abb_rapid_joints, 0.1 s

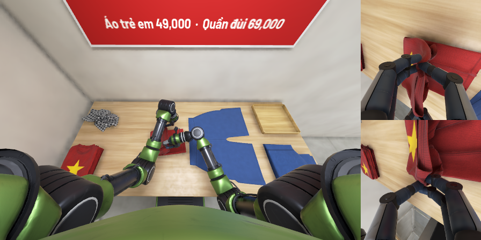R joints -21 -7 106 72 -78 100, 382 88 928, -2 57 -82, 14 -81 -57, 0, tips 0 -3 140, 12 8 145, -12 0 143. L joints -18 15 96 12 -101 119, 532 109 926, -1 44 -90, 15 -89 -43, 0, tips 0 4 140, 12 -7 144, -12 -8 145. Torso joints 686. Base. Head 0 57. Camera 103 0 1678, 54 0 -84, 0 -100 0
T_ROB_R: MoveAbsJ [-21.4,-6.6,106.4,72.0,-78.4,99.9], vmax, fine, tool0;
T_ROB_R: g_MoveTo 0.0;
T_ROB_R: Set_thumb [0.0,-3.2,140.4];
T_ROB_R: Set_index [11.5,7.7,144.7];
T_ROB_R: Set_middle [-11.5,0.0,142.5];
T_ROB_L: MoveAbsJ [-18.3,14.5,96.0,11.6,-100.8,119.0], vmax, fine, tool0;
T_ROB_L: g_MoveTo 0.0;
T_ROB_L: Set_thumb [0.0,3.8,140.0];
T_ROB_L: Set_index [11.5,-6.9,143.9];
T_ROB_L: Set_middle [-11.5,-8.4,144.6];
Set_torso [685.6];
Set_base [0.0,0.0,0.0];
Set_head [0.0,57.3];

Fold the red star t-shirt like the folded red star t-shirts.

T_ROB_R: MoveAbsJ [-15.0,-6.5,99.8,77.5,-83.3,93.4], vmax, fine, tool0;
T_ROB_R: Set_thumb [0.0,15.0,128.9];
T_ROB_R: Set_index [11.5,-13.9,133.7];
T_ROB_R: Set_middle [-11.5,-13.7,134.5];
T_ROB_L: MoveAbsJ [-23.5,18.9,84.2,6.3,-97.9,122.2], vmax, fine, tool0;
T_ROB_L: Set_thumb [0.0,-14.8,128.8];
T_ROB_L: Set_index [11.5,9.8,135.5];
T_ROB_L: Set_middle [-11.5,11.0,134.8];
